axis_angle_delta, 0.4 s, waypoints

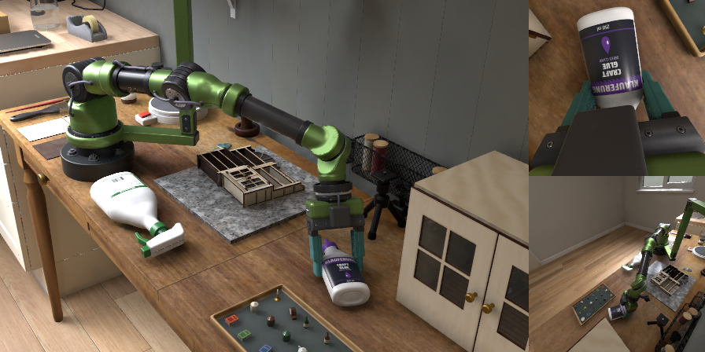R 340 586 21, 38 14 -91, 32 -95 -2, 64. Camera 1289 593 712, -87 -13 -48, -15 99 1

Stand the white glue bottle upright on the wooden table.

position: 0.1 -1.2 3.1; rotation: 0.10 0.92 -0.39 8.3; gripper: 5.4
